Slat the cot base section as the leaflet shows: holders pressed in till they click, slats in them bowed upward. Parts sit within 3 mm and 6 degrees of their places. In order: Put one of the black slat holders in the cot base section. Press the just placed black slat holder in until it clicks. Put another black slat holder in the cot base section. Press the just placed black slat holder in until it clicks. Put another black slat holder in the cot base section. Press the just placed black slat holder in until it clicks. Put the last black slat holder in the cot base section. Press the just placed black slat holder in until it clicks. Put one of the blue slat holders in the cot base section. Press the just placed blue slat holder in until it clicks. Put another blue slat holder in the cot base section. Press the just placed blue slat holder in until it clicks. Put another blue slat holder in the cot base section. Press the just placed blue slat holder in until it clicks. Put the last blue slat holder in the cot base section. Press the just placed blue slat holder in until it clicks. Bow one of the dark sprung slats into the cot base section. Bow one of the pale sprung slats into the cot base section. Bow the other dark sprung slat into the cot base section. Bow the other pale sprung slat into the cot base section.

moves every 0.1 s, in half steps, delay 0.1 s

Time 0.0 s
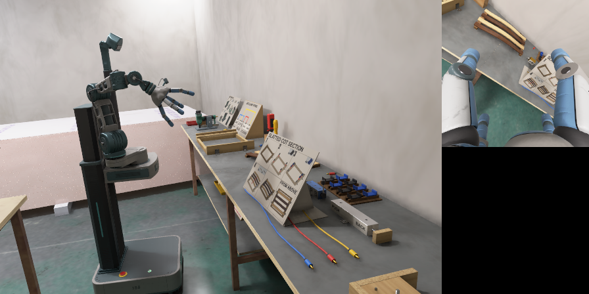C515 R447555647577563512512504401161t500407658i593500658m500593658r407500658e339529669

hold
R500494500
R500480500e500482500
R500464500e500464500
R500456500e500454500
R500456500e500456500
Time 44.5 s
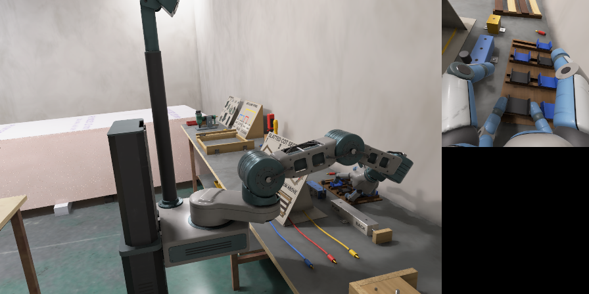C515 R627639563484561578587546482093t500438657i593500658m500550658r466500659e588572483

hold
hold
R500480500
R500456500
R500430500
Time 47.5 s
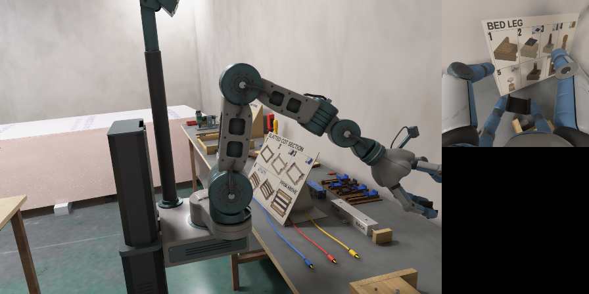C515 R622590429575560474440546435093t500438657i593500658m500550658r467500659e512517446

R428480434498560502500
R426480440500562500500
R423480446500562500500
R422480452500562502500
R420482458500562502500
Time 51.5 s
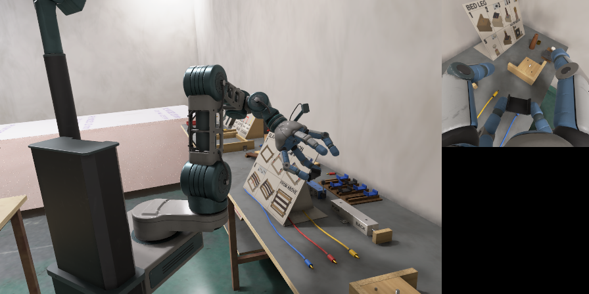C515 R565579469554560441416546470093t500438657i593500658m500550658r467500659e490517470

B514500527
R501500504 B520500539
B525501549
R500500503 B530501558
B534502565
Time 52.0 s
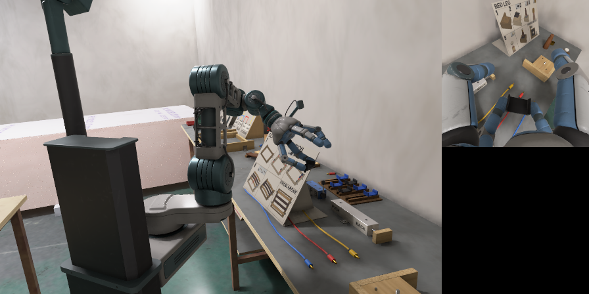C515 R567579494561561449421546460093t500438657i593500658m500550658r467500659e492517482

R499500503 B537502571
B539503576
B541503579
B543503580
B543503579
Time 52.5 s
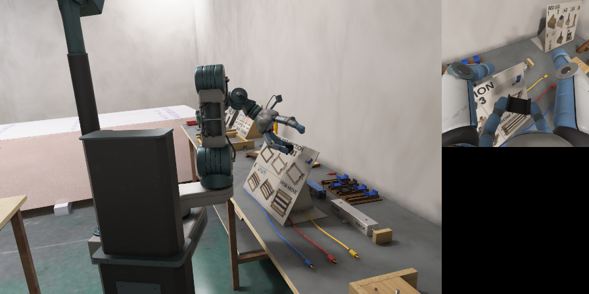C515 R560579547572561467435546440093t500438657i593500658m500550658r467500659e492517515

B542503579
B540503575
B537503569
B533503563
B530502554
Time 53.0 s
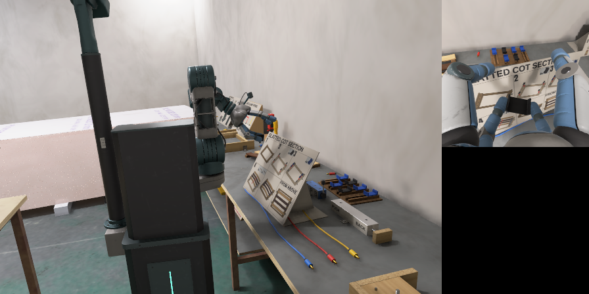C515 R539579598579561489454546424093t500438657i593500658m500550658r467500659e481517549

B525502544
B520501535
B514501525
B508501513
R503500496
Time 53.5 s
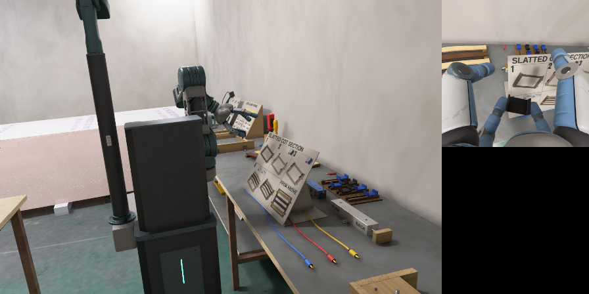C515 R522579621580560500465546418093t500438657i593500658m500550658r467500659e471517566

hold
hold
hold
B500500500
B502500500
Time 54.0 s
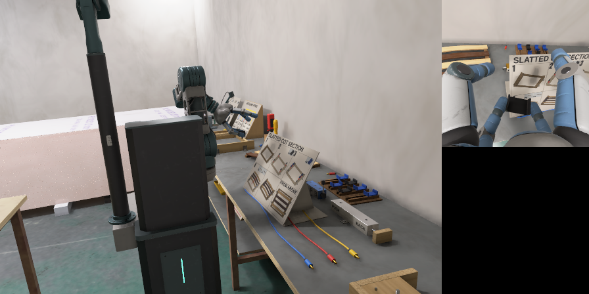C515 R522579621580561500465546418093t500438657i593500658m500550658r467500659e471517566

B506500500
B511500500
B517500499
B522500499
B527500498
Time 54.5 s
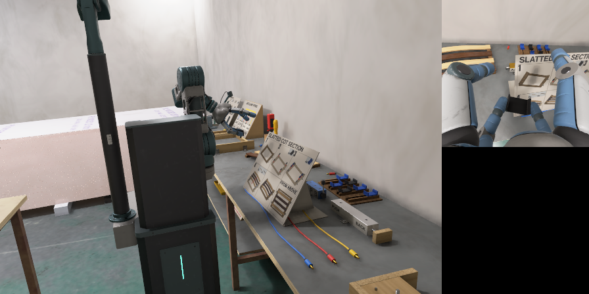C515 R520579627580561500466546418093t500438657i593500658m500550658r467500659e470517571

B532500498
B537500497
B541500498
B545500498
B550500498
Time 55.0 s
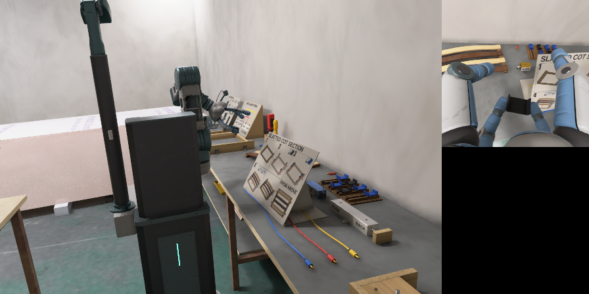C515 R515579645580561500465546418093t500438657i593500658m500550658r467500659e465517588

B554500499
B557500499
B560500499
B563500499
B566500499
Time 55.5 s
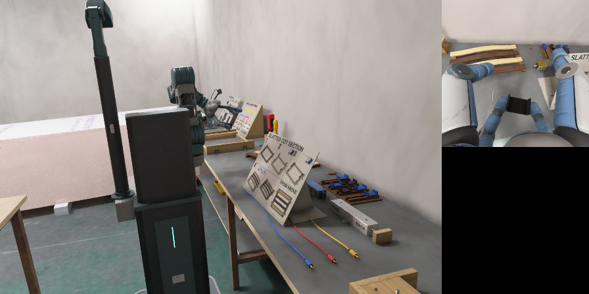C515 R507579675580561500465546418093t500438657i593500658m500550658r467500659e456517617

B568499499
B570499499
B571500501
B572500502
B573500500
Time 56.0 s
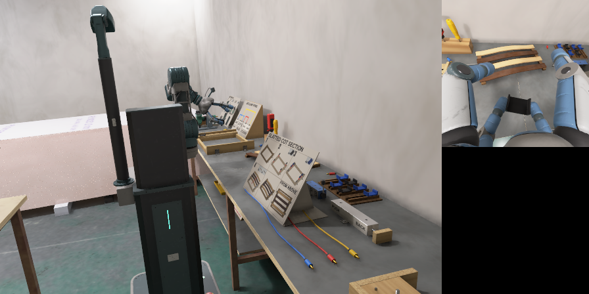C515 R497579711580561500465546418093t500438657i593500658m500550658r467500659e446517653

B574500499
B574500499
B573500499
B573500499
B572500499
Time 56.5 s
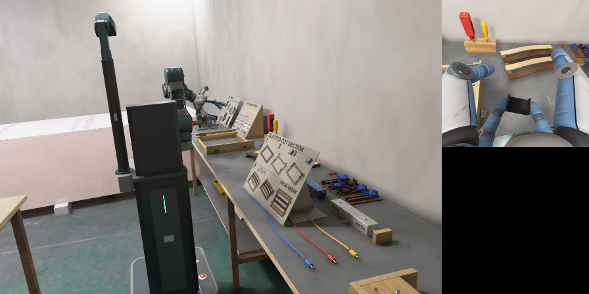C515 R486579750580561499465546418093t500438657i593500658m500550658r467500659e435517692

B570500499
B568500499
B566500499
B564500499
B561500500
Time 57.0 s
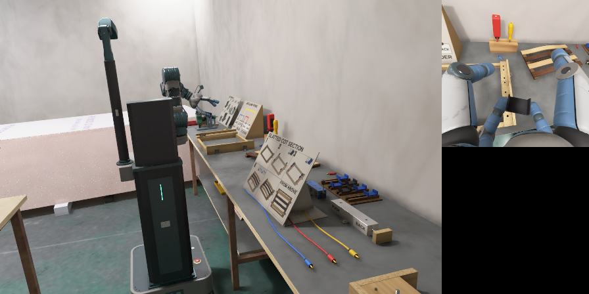C515 R476579786580561499464546418093t500438657i593500658m500550658r467500659e425517729

B557500500
B554500499
B550500499
B546500499
B542500500
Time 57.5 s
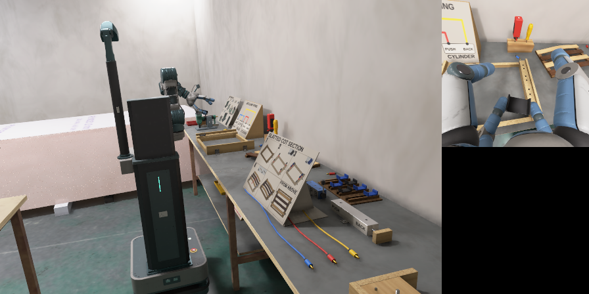C515 R468579815580561499464546419093t500438657i593500658m500550658r467500659e417517759

B538500500
B533500500
B528500500
B523500500
B518500500
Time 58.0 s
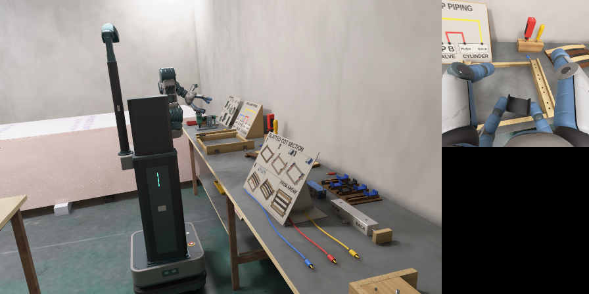C515 R464579833580561499464546419093t500438657i593500658m500550658r467500659e412517778

B512500500
B507500500
hold
hold
hold
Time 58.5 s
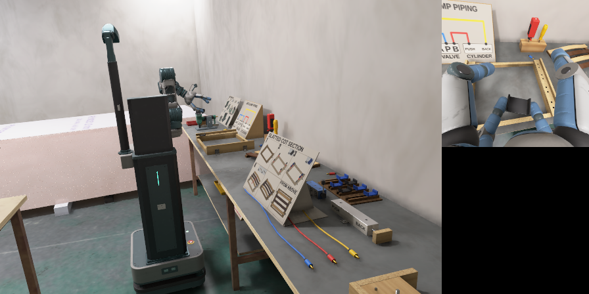C515 R463579837580561499464546419093t500438657i593500658m500550658r467500659e410517783

B500500500 E496503
E476514
E446532
E417548
E405556
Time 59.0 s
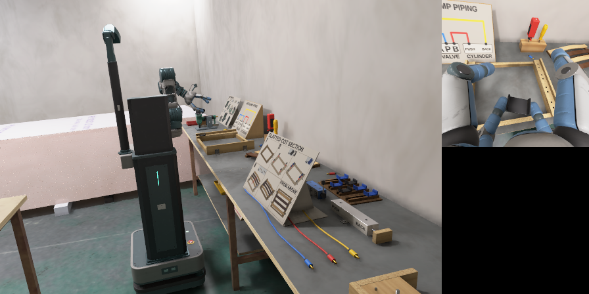C515 R463579837580561499464546419093t500438657i593500658m500550658r467500659e410517783

E414551
E442534
hold
hold
hold
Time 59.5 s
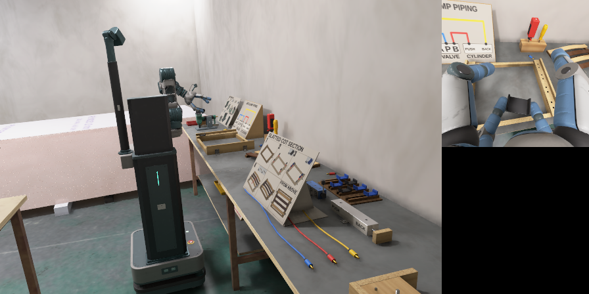C515 R463579837580561499464546419093t500438657i593500658m500550658r467500659e410517783

hold
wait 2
R507500484500514500500
R513502467500528500500e477498524
R518506452500542500500e462496534
R516510442500550500500e458498542
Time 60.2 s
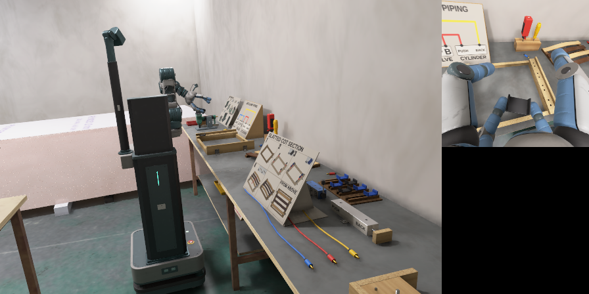C515 R464579833579561491456546423093t500438657i593500658m500550658r467500659e409517786

R516510442500546500500e471500541
R516512453500536500500e471502537
R513512463499530498500e462502536
R510512464499528498500e456502541
R512514463500526500500e457504544
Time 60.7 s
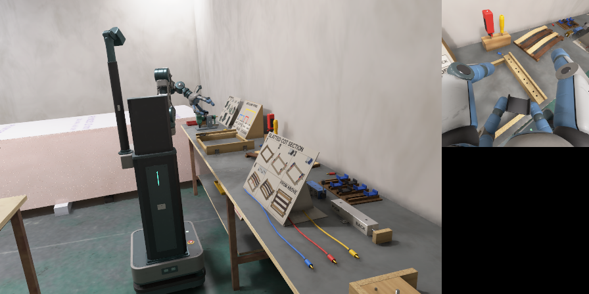C515 R469582820570561464431546443093t500438657i593500658m500550658r467500659e400517795

R512518463500526500500e463506549
R512518463499526498500e472508549
R512518463499524498500e485512544
R513522461500524500500e496516540
R515530456500528500500e506526543
